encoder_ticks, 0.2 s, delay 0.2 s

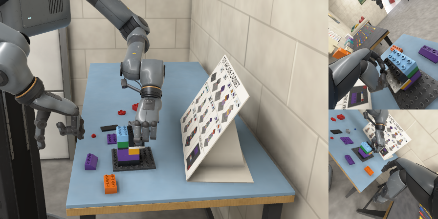R joints 6 110 -34 130 114 -21 -37, 418 -328 193, 0 0 -100, 64 76 0, 52, tips 17 0 124, 28 93 125, 6 44 75, -13 40 67. L joints 38 29 -65 96 49 -45 -4, 500 -71 77, 1 -4 -100, -35 94 -4, 4, tips 17 -30 107, 25 -56 109, 6 -45 63, -14 -43 56. Torso joints 794. Base. Camera 954 -977 617, -36 85 -39, 92 40 2
2112,3301,1656,3523,3347,1807,1632,52,17,0,124,28,93,125,6,44,75,-13,40,67,2484,2383,1303,3135,2611,1535,2008,4,17,-30,107,25,-56,109,6,-45,63,-14,-43,56,794,0,0,2048

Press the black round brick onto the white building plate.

2112,3297,1656,3520,3345,1803,1632,53,17,-1,124,28,93,125,6,44,74,-13,40,67,2481,2375,1299,3119,2610,1545,2001,0,18,-37,105,25,-48,104,6,-45,63,-13,-43,56,794,0,0,2048
